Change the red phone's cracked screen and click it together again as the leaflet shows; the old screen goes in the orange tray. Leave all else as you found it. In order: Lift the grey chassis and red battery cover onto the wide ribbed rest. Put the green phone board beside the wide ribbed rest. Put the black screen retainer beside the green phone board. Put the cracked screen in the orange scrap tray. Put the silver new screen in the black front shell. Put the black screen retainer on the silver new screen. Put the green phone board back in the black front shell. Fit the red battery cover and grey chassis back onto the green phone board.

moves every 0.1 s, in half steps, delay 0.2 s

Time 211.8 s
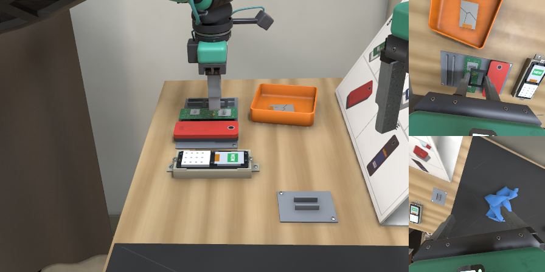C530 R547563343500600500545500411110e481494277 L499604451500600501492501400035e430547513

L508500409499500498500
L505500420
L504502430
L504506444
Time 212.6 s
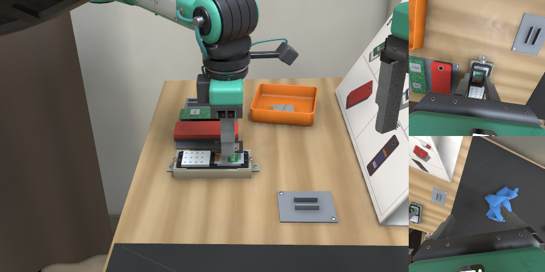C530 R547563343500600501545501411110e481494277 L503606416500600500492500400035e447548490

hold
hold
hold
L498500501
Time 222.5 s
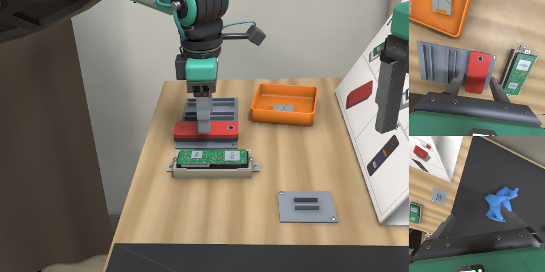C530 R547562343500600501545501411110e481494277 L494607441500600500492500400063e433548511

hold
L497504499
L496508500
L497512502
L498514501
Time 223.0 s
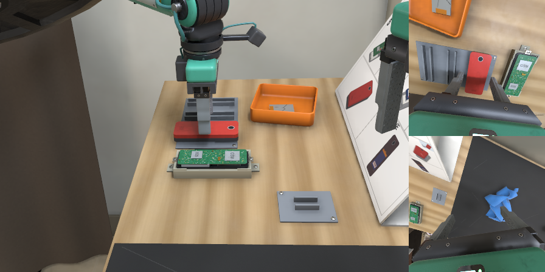C530 R547562343500600501545501411110e481494277 L494607441500600501492501400063e433548511

L498512501
L498506501
L497502502
hold
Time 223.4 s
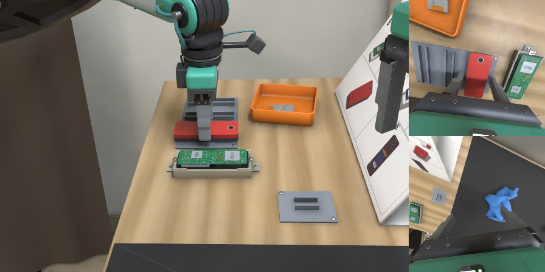C530 R547562343500600501545501411110e481494277 L494610441500600500492500400063e433550510

hold
L497498499500500500460
L497498499500500500460
L498498501500500500460
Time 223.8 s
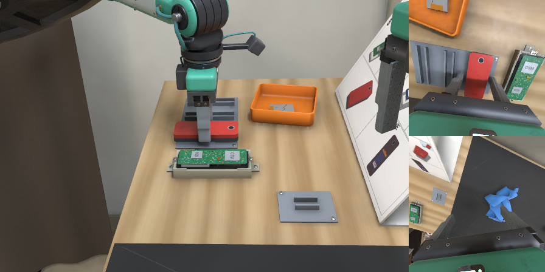C530 R547562343500600501545501411110e481494277 L494611441500600500492501400063e432550511

L498498501500500500490
L498498501500500500490
L497498499499500498490
hold
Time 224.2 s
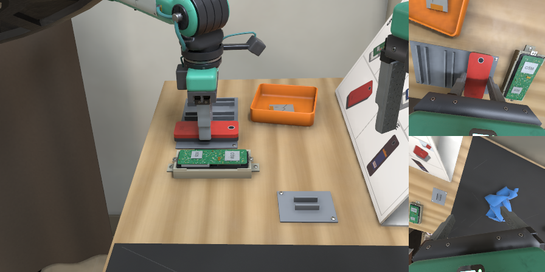C530 R547562343500600501545501411110e481494277 L494611441500600501492501400049e433550510

hold
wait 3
L498488501
L497478499
L498466489
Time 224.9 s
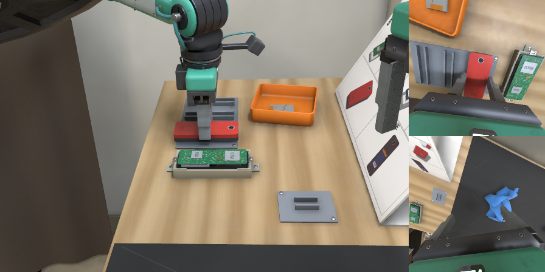C530 R547562343500600501545501411110e481494277 L494611441500600500492500400049e432550511

L499460475
L502470450
L504484430
L503492424
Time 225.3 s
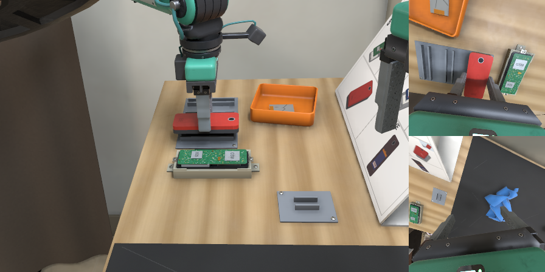C530 R547562343500600500545500411110e481494277 L494605438501600500491500400049e434547509

L502496429
L502500441
L502504452
L499508471
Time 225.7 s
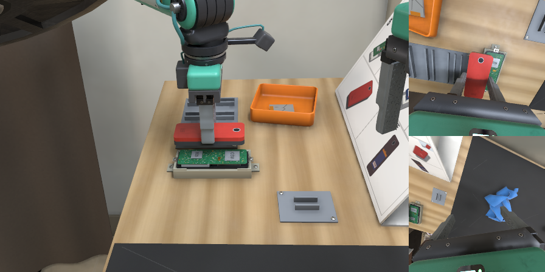C530 R547563343500600501545501411110e481494277 L495603423500600500492500400049e442546499

L499510487
L499506498
hold
hold
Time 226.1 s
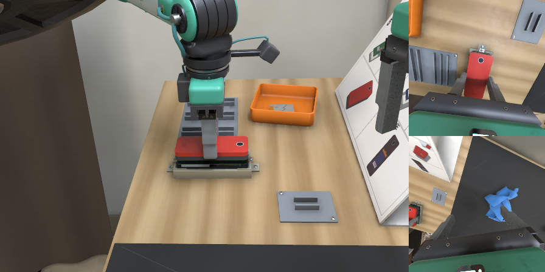C530 R547563343500600501545501411110e481494277 L496604415500600500492500400049e445547494

hold
L498504501
L498510501
L497512499
L497508499
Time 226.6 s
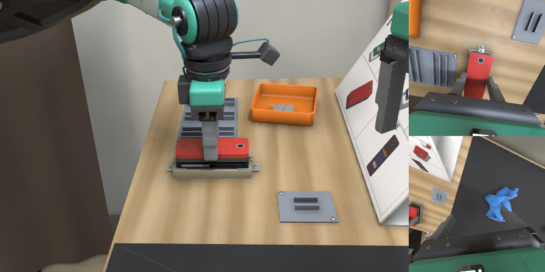C530 R547562343500600501545501411110e481494277 L496605415500600500492500400049e445548493

hold
L498500501
hold
hold
L498506501
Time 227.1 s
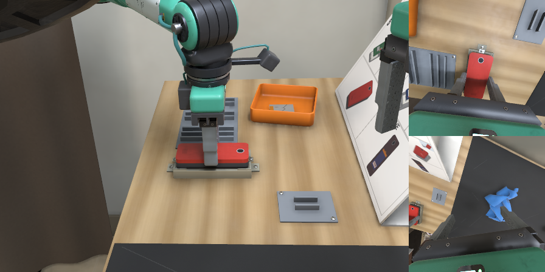C530 R547562343500600501545501411110e481494277 L496607415500600500492500400049e445549493

L498510501
L498514501
L498518501
L498520501
L498522501
hold
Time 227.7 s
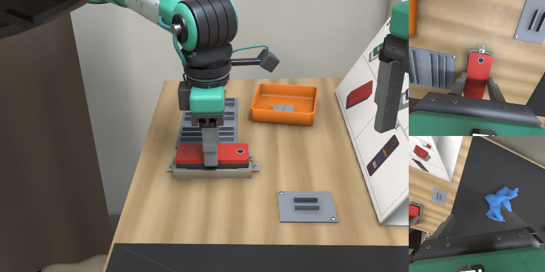C530 R546562343500600501545500411110e481494277 L496607415500600500492500400049e445549493

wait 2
L498514501
L498508501
L498502501
L498498501
L498496501
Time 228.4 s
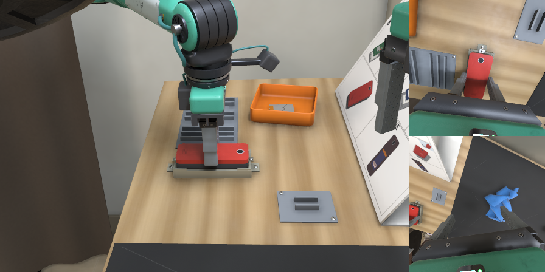C530 R547563343500600501545501411110e481494277 L496607415500600500492500400049e445549493

hold
hold
hold
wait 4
L498498501500500500513
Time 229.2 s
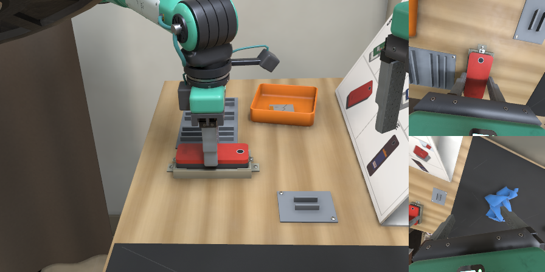C530 R547562343500600501545501411110e481494277 L496607415500600500492500400049e445549493

hold
hold
hold
hold
L496490500
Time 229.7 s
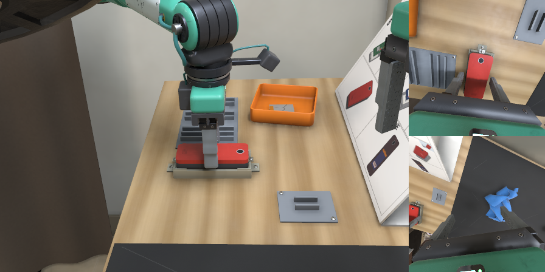C530 R547562343500600501545501411110e481494277 L496607415500600500492500400062e445549493

L496480500
L496466500
L494454501
L489438502
L484430500
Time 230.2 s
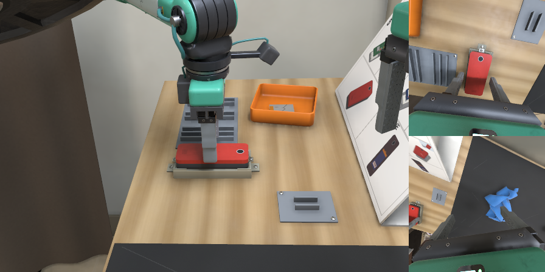C530 R547563343500600501545501411110e481494277 L496603415500600500492500400062e445547494

L478432502
L476440503
L478450502
L479460501
